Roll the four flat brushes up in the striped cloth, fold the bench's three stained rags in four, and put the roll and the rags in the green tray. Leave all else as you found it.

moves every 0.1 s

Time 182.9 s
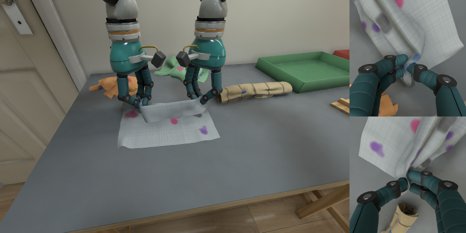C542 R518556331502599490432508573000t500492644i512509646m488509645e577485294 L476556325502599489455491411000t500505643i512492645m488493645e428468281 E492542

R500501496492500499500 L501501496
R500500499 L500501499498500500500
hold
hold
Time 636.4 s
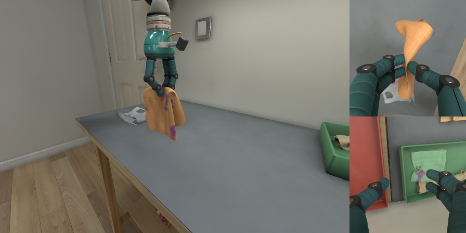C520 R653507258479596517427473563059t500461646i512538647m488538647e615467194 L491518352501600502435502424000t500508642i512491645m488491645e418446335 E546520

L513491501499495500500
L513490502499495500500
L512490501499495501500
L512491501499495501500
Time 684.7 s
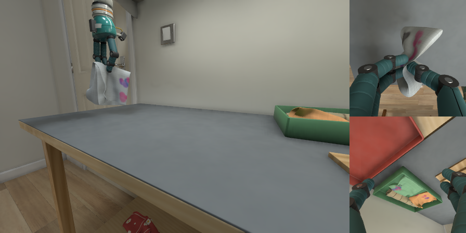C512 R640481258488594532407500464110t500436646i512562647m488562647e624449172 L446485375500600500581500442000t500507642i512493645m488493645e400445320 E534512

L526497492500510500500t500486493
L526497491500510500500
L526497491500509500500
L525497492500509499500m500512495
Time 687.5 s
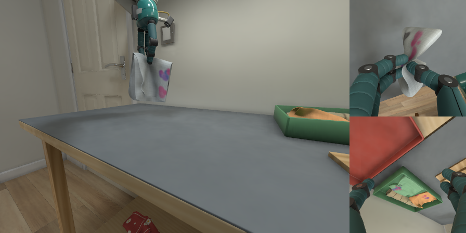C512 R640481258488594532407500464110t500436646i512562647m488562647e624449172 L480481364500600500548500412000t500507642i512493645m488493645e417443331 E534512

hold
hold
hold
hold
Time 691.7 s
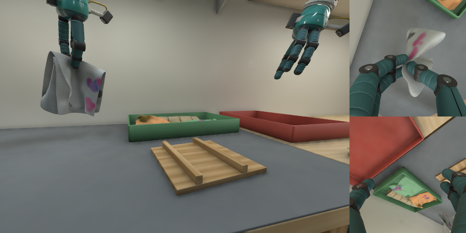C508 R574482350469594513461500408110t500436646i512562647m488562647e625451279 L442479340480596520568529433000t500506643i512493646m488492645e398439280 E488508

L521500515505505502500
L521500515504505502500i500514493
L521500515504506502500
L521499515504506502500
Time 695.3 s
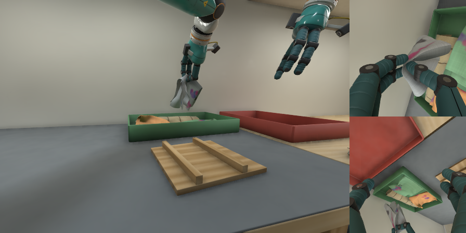C508 R574483350469594513461500408110t500436646i512562647m488562647e625451279 L513482391484564575529576441000t500506643i512493646m488492645e473452291 E488508

hold
hold
hold
hold
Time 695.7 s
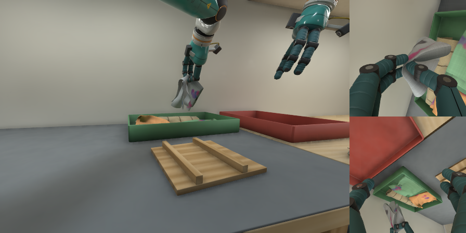C508 R574482350469594513461500408110t500436646i512562647m488562647e625451279 L514482392485564575528576442000t500506643i512493646m488492645e475452291 E488508

hold
hold
L495499496498496498500
L490498492496492495500
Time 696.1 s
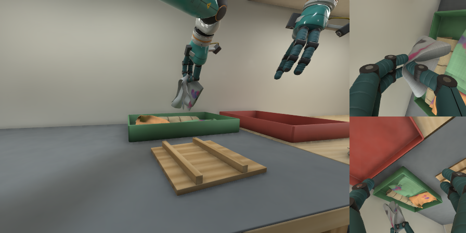C508 R574483350469594513461500408110t500436646i512562647m488562647e625451279 L513482391483565574531575441000t500506643i512493646m488492645e475452291 E488508

L488497490496491494500
L489498490496491494500
L488498490496491493500
L488498490496491493500
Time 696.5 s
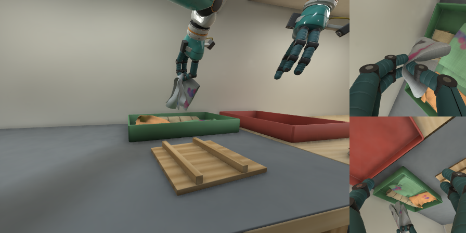C508 R574483350469594513461500408110t500436646i512562647m488562647e625451279 L508481387480571568546568442000t500506643i512493646m488492645e469449292 E488508

L488498490495491494500
L489498490495491494500
L488497490496491494500
L487498490496491494500
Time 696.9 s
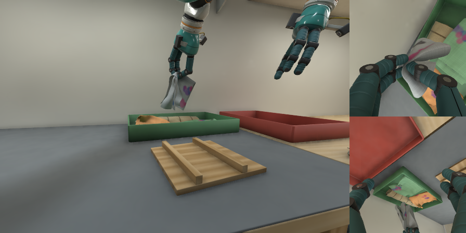C508 R574483350469594513461500408110t500436646i512562647m488562647e625451279 L503480382478577560559559446000t500506643i512493646m488492645e464446294 E488508

L488498491495491494500
L489498491495491494500
L488498490496490494500
L487499490496490494500
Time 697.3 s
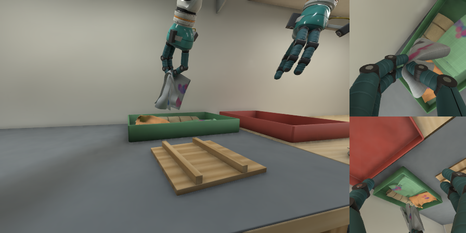C508 R574483350469594513461500408110t500436646i512562647m488562647e625451279 L497480378478583552572550451000t500506643i512493646m488492645e459445294 E488508

L487499491495491493500
L488499492495491493500
L487500492495490493500
L487500492495490493500
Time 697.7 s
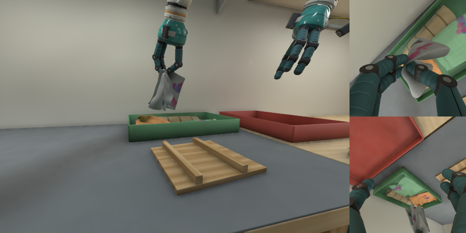C508 R574482350469594513461500408110t500436646i512562647m488562647e625451279 L492479374480588543583539460000t500506643i512493646m488492645e454444295 E488508

L487500492495490493500
L488500492495490494500
L487500492495490494500
L487500492495490493500
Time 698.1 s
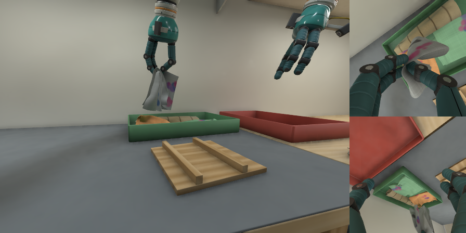C508 R574482350469594513461500408110t500436646i512562647m488562647e625451279 L486479370483593533592527471000t500506643i512493646m488492645e449443296 E488508

L486499493495490493500
L487499492495490493500
L487500492495490493500
L487500492495490493500
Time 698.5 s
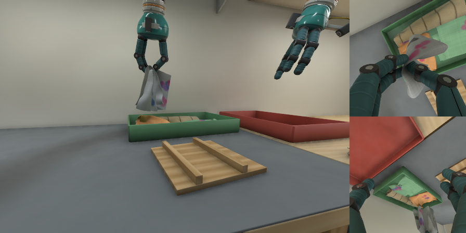C508 R574482350469594513461500408110t500436646i512562647m488562647e625451279 L481479366489596524597515484000t500506643i512493646m488492645e442444296 E488508

L485501493495489493500
L485502494495489493500
L485502495495489493500
L484502495495490493500
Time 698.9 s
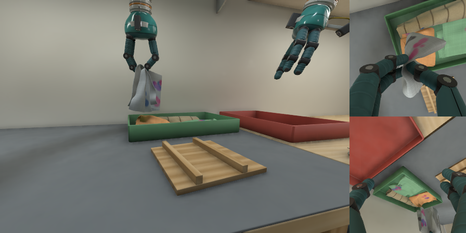C508 R574482350469594513461500408110t500436646i512562647m488562647e625451279 L474480363496599516600504500000t500506643i512493646m488492645e435445296 E488508

L484502495495490493500
L485502494495489493500
L484503494495489493500
L484502494495490492500
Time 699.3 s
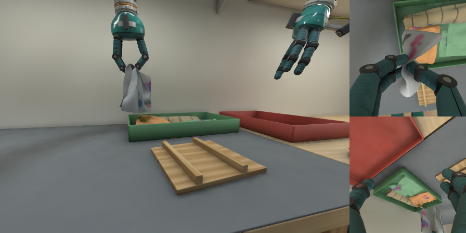C508 R574482350469594513461500408110t500436646i512562647m488562647e625451279 L468481361505600509599494516000t500506643i512493646m488492645e427447296 E488508

L484502494495490492500
L485502495495490493500
L491502497497494496500
L498501499499498499500
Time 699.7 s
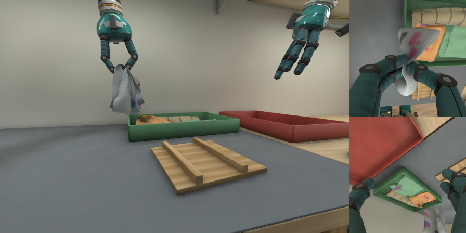C508 R574482350469594513461500408110t500436646i512562647m488562647e625451279 L462482359513599504595486529000t500506643i512493645m488492645e421449295 E488508

hold
hold
hold
hold
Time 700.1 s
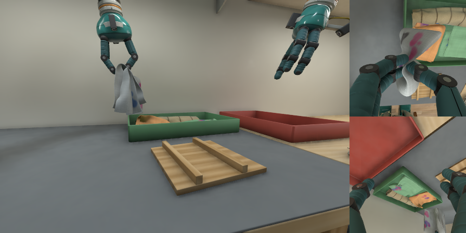C508 R574482350469594513461500408110t500436646i512562647m488562647e625451279 L462482359513599503595486529000t500506643i512493645m488492645e421449295 E488508

hold
hold
hold
hold
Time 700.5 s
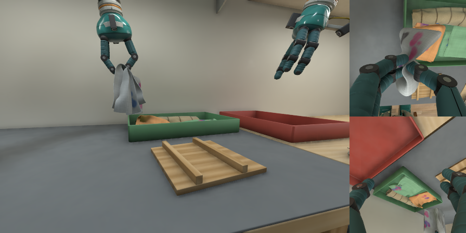C508 R574482350469594513461500408110t500436646i512562647m488562647e625451279 L462482359513599503595486529000t500506643i512493645m488492645e421449295 E488508

hold
hold
hold
hold
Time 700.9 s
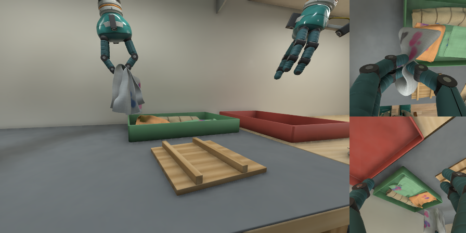C508 R574482350469594513461500408110t500436646i512562647m488562647e625451279 L462482359513599503595486529000t500506643i512493645m488492645e421449295 E488508

hold
hold
hold
hold
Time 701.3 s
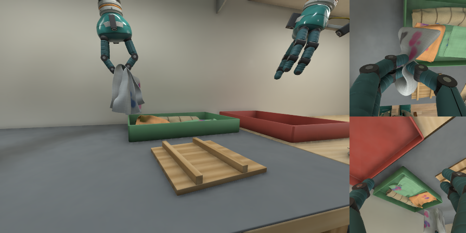C508 R574482350469594513461500408110t500436646i512562647m488562647e625451279 L462482359513599503595486529000t500506643i512493645m488492645e421449295 E488508

hold
hold
hold
hold
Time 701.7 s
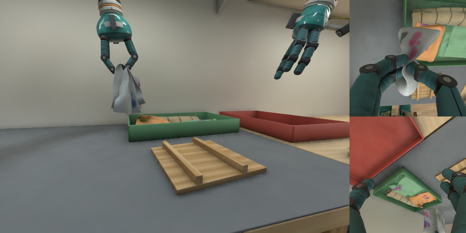C508 R574482350469594513461500408110t500436646i512562647m488562647e625451279 L462482359513599503595486529000t500506643i512493645m488492645e421449295 E488508

hold
hold
hold
hold
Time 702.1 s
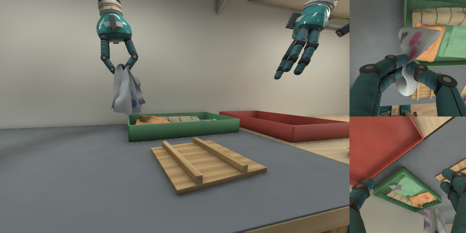C508 R574482350469594513461500408110t500436646i512562647m488562647e625451279 L462482359513599503595486529000t500506643i512493645m488492645e421449295 E488508

hold
L494501498501500501500
L489502497502500502500
L487503496
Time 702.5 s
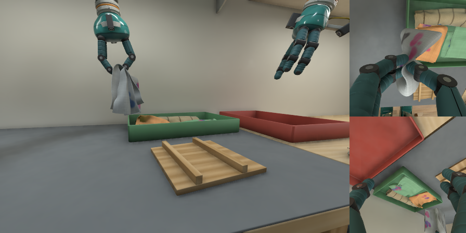C508 R574482350469594513461500408110t500436646i512562647m488562647e625451279 L460482358512599505595487529000t500506643i512493645m488492645e418450294 E488508

L488503496502500501500
L488503496502500502500
L488502496502500502500
L488503496501499502500
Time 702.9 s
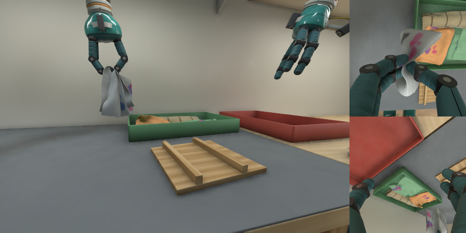C508 R574482350469594513461500408110t500436646i512562647m488562647e625451279 L454484356510599508595489529000t500506643i512493645m488492645e411451292 E488508

L488503496501500502500
L490506496502500502500
L492509497502500502500
L492510497502500502500
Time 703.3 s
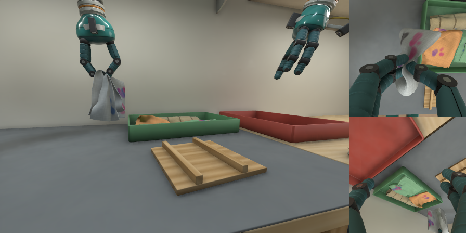C508 R574482350469594513461500408110t500436646i512562647m488562647e625451279 L450486355507599510595491529000t500506643i512493645m488492645e406452290 E488508

L492510497501500502500
L492510497501500502500
L494510497502500502500
L498509498502499502500
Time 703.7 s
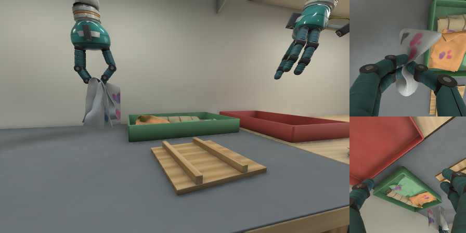C508 R574482350469594513461500408110t500436646i512562647m488562647e625451279 L447491353504599513596493529000t500506643i512493645m488492645e402454288 E488508

L502509500
L504508501501500501500
L505508501501500501500
L505508501501500501500
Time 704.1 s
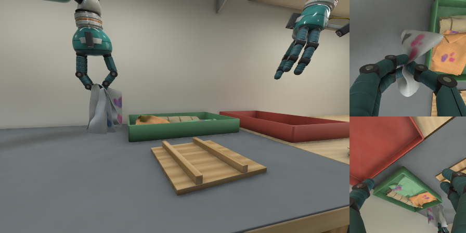C508 R574482350469594513461500408110t500436646i512562647m488562647e625451279 L448494354502599515595494529000t500506643i512493645m488492645e402456288 E488508

L505508501501500501500
L508506502501500501500
L511503503
L513502504
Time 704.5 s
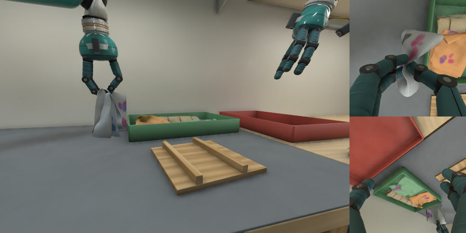C508 R574482350469594513461500408110t500436646i512562647m488562647e625451279 L451497355500599516596495529000t500506643i512493645m488492645e404457290 E488508

L513502504
L513502503
L513501503
L513501504
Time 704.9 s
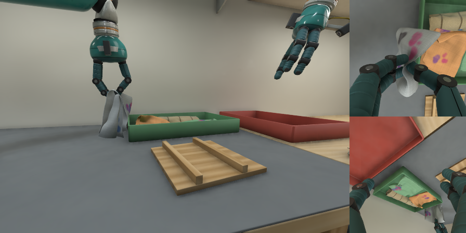C508 R574482350469594513461500408110t500436646i512562647m488562647e625451279 L457498356500599516596495529000t500506643i512493645m488492645e409457292 E488508

L513502504
L513502503
L513502503
L513502503
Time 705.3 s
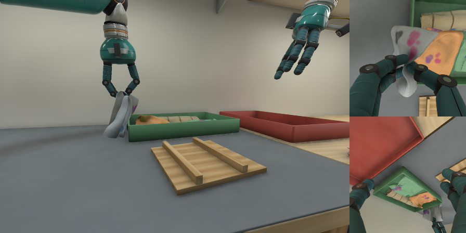C508 R574482350469594513461500408110t500436646i512562647m488562647e625451279 L463499358500599516596495529000t500506643i512493645m488492645e413457294 E488508

L513502503
L512502503
L512504503
L511504504
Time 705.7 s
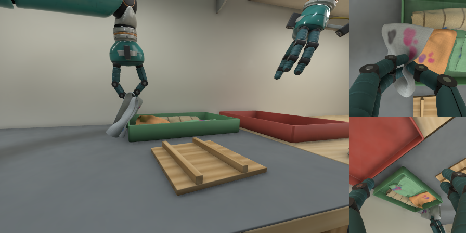C508 R574482350469594513461500408110t500436646i512562647m488562647e625451279 L468500359500599516596495529000t500506643i512493645m488492645e418458296 E488508

L512504503500500499500
L512504503
L512504503
L512504504
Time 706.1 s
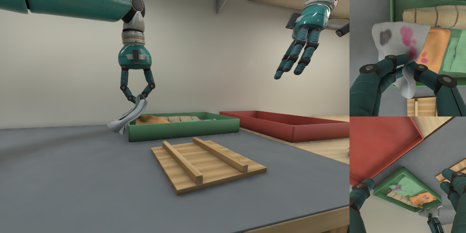C508 R574482350469594513461500408110t500436646i512562647m488562647e625451279 L473502360501599516596494529000t500506643i512493645m488492645e423458297 E488508

L512504504
L512504503501500499500
L512503503
L512504503
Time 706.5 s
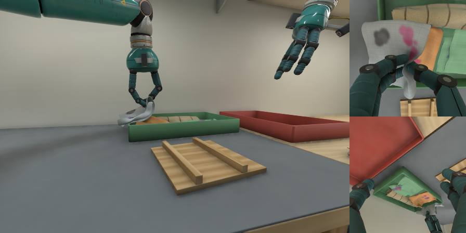C508 R574482350469594513461500408110t500436646i512562647m488562647e625451279 L479503362502599517595493529000t500506643i512493645m488492645e428459298 E488508

L511504503
L507502502
hold
hold
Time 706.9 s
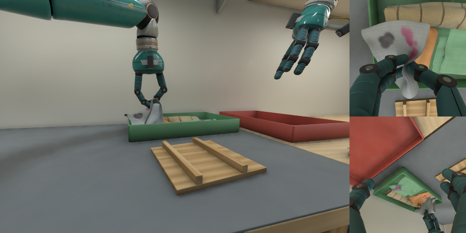C508 R574482350469594513461500408110t500436646i512562647m488562647e625451279 L482504363502599517595493529000t500506643i512493645m488492645e431459299 E488508

hold
hold
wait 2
L504502501
L508503502
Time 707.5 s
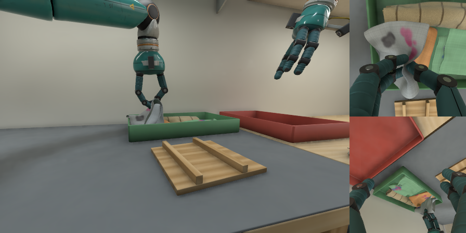C508 R574482350469594513461500408110t500436646i512562647m488562647e625451279 L483505363502599517595493529000t500506643i512493645m488492645e431460299 E488508

L509503502500501499500
L509503502
L509503502500500499500
L509503503
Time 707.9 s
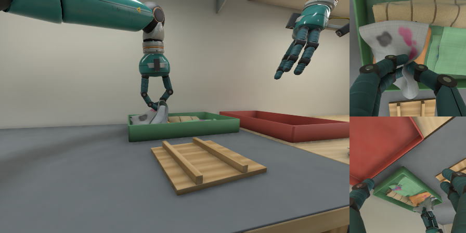C508 R574482350469594513461500408110t500436646i512562647m488562647e625451279 L487506364503599517595492529000t500506643i512493645m488492645e435460299 E488508

L509503503501500499500
L509503502
L509503502
L510503502500500499500
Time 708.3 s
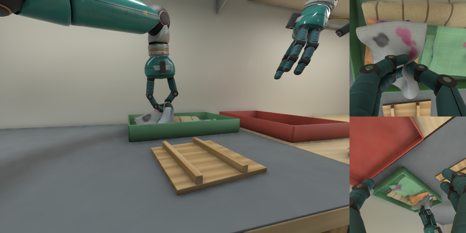C508 R574482350469594513461500408110t500436646i512562647m488562647e625451279 L491507365504598517595491528000t500506643i512493645m488492645e439461299 E488508

L509503502
L509503503
L510503503501500499500
L510502503501501497500
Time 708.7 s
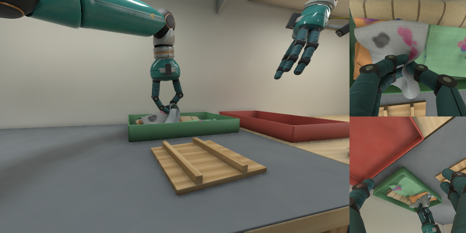C508 R574483350469594513461500408110t500436646i512562647m488562647e625451279 L495509366506598518595489528000t500506643i512493645m488492645e443461299 E488508

L509502503
L509502503500500497500
L510501503501500497500
L511502502501500497500
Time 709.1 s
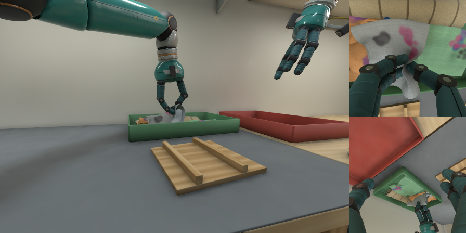C508 R574482350469594513461500408110t500436646i512562647m488562647e625451279 L500509367511598518595485527000t500506643i512493645m488492645e446462299 E488508

L510502502501501498500
L509502503501501498500
L510502503500500497500
L510502503500500497500
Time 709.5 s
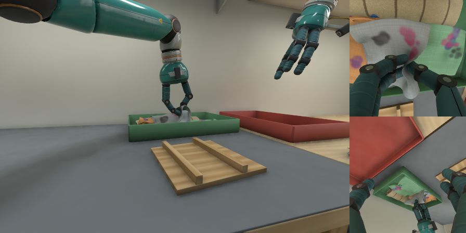C508 R574482350469594513461500408110t500436646i512562647m488562647e625451279 L504510368514597519594481527000t500506643i512493645m488492645e449463299 E488508

L510501503501500497500
L510502503
L510502503501501498500
L509502503501501497500
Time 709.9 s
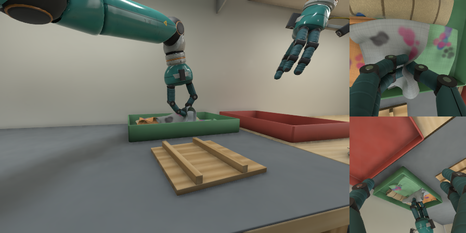C508 R574483350469594513461500408110t500436646i512562647m488562647e625451279 L509511370518596520594477526000t500506643i512493645m488492645e453464299 E488508

L506501502500500498500
hold
hold
hold
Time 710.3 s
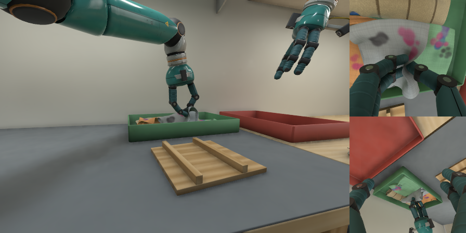C508 R574482350469594513461500408110t500436646i512562647m488562647e625451279 L510511370519596520594476526000t500506643i512493645m488492645e455464299 E488508

L503501501500500498500
L507502502501501497500
L508503502501501497500
L508503502501500497500
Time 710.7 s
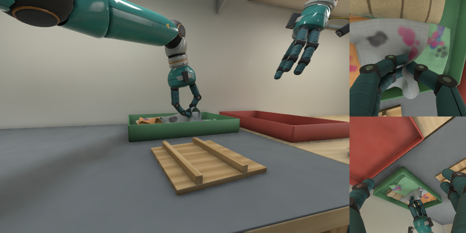C508 R574482350469594513461500408110t500436646i512562647m488562647e625451279 L512512371523595520593472525000t500506643i512493645m488492645e455465298 E488508

L508504502501500497500
L508504502500500496500
L508503503500501496500
L508503503501501497500
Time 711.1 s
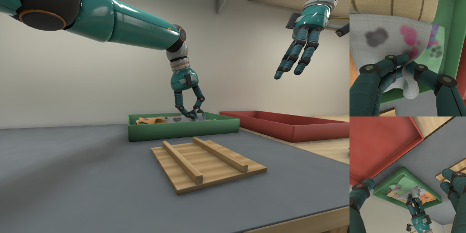C508 R574482350469594513461500408110t500436646i512562647m488562647e625451279 L516514372528594521591467524000t500506643i512493645m488492645e458466298 E488508

L508503502501500497500
L507503502501500496500
L507503503501501496500
L507503503501501497500
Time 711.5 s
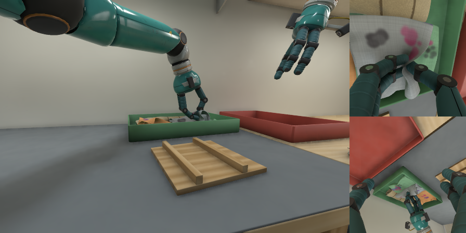C508 R574482350469594513461500408110t500436646i512562647m488562647e625451279 L519515373533592522590462523000t500506643i512493645m488492645e459467298 E488508

L508503502501500497500
L507504502501500496500
L505504502501500496500
L505504502500500497500
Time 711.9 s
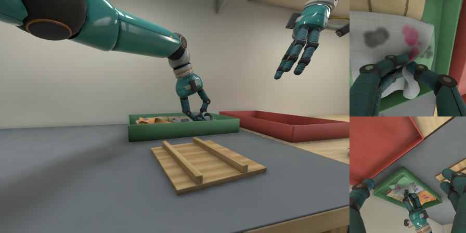C508 R574482350469594513461500408110t500436646i512562647m488562647e625451279 L522516374538590523588457522000t500506643i512493645m488492645e460469298 E488508

L505504502500501496500
L506504501501501496500
L505505502501500497500
L506504502501500497500
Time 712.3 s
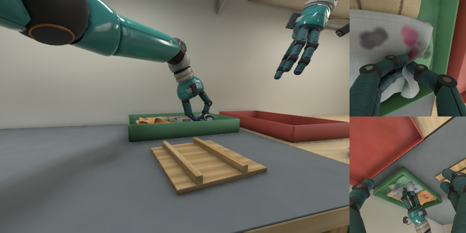C508 R574482350469594513461500408110t500436646i512562647m488562647e625451279 L525518375543587523585453521000t500506643i512493645m488492645e461471297 E488508

L506505501501501496500
L505505502501500496500
L503503502500500498500
hold
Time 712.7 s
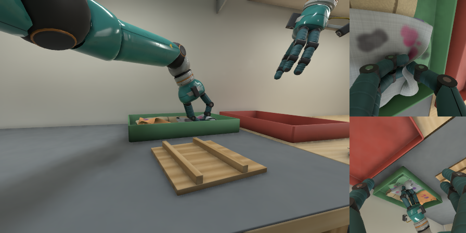C508 R574482350469594513461500408110t500436646i512562647m488562647e625451279 L527519375547585523583449520000t500506643i512494645m488492645e461472297 E488508

hold
hold
L501500500i500513494
L502498500501500499500t500490495i500508496m500509496
L503497501502500499500t500502499i500498499m500499499
